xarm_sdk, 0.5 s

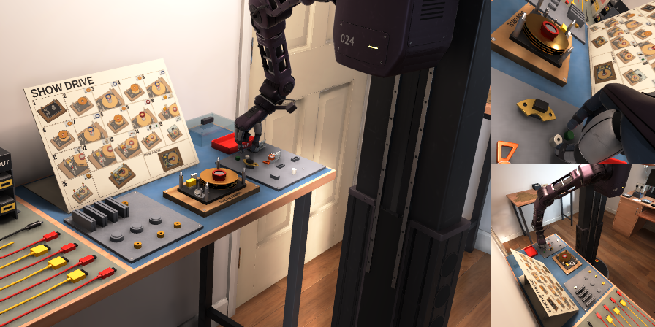R -51 -499 45, 1 0 -100, 98 -18 0, 11, tips 12 23 105, 12 56 106, 5 36 62, -8 34 55, -18 33 50. Base. Camera 1024 763 754, -59 -69 -41, -78 63 6
arm.set_servo_cartesian([-50.8, -499.0, 44.6, 179.7, -0.2, 79.6])
arm.set_gripper_position(113)
arm.move_thumb(12.3, 22.7, 104.9)
arm.move_index(12.4, 55.8, 105.6)
arm.move_middle(5.5, 36.5, 62.2)
arm.move_ring(-8.4, 33.8, 55.3)
arm.move_little(-18.2, 32.6, 50.0)
base.move(0.0, 0.0, 0.0)

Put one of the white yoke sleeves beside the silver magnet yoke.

arm.set_servo_cartesian([-50.3, -497.5, 25.3, 179.8, -0.1, 79.6])
arm.move_thumb(12.2, 22.8, 104.9)
arm.move_index(12.1, 55.8, 105.6)
arm.move_middle(5.4, 36.5, 62.3)
arm.move_little(-17.5, 32.9, 49.5)
base.move(0.0, -0.1, 0.0)
